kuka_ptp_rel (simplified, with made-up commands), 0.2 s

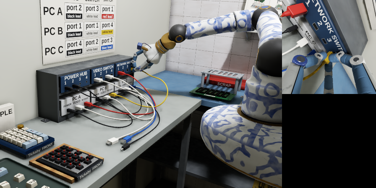R joints 78 72 79 109 -108 33 103, 641 -182 124, 74 6 -67, 40 -84 37, 8, tips 0 -14 146, 7 4 140, -13 6 146. Torso joints 510. Base. Camera -35 862 383, 50 -82 -29, -84 -54 6

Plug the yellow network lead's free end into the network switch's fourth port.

PTP_REL {A1 0.47, A2 -0.08, A3 0.09, A4 0.58, A5 -0.26, A6 -0.02, A7 0.27}
GRIP(0.0)
SET_thumb({thumb_x 1.5, thumb_y -13.2, thumb_z 8.4})
SET_index({index_x 0.9, index_y 0.4, index_z 0.9})
SET_middle({middle_x -13.4, middle_y 13.4, middle_z 12.8})
